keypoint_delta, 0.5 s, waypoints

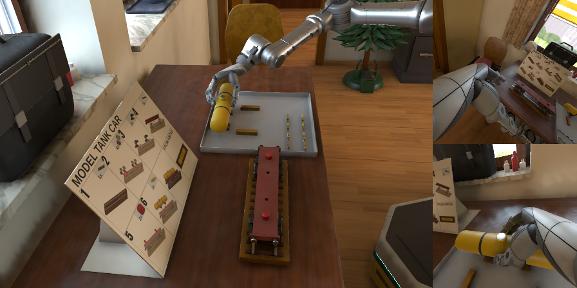R -7 632 1132, -10 73 -67, -98 2 17, 48, tips 13 17 134, 25 78 136, 7 83 136, -12 83 131. L 436 415 498, -47 57 67, 76 -12 64, 104, tips 9 10 133, 25 -112 135, 6 -113 135, -11 -113 131. Base. Camera 707, -3 58 81, 100 5 0

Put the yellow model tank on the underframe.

R500486500484500503515499498t503531493i498483496m500490498r500496499 L499500500 B500500500
